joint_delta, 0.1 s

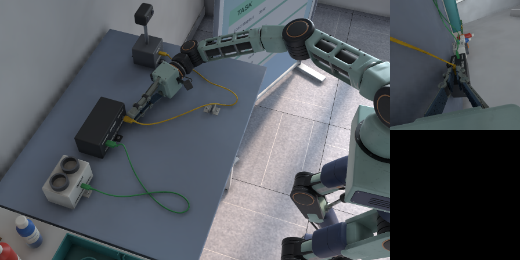R joints 48 100 67 52 8 60 -22, 723 11 43, 39 90 -17, 7 16 98, 9. Torso joints 333. Base. Camera 316 782 1077, 17 -59 -79, -96 -28 0

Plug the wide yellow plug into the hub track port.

R495501501491501503501491 B500500500
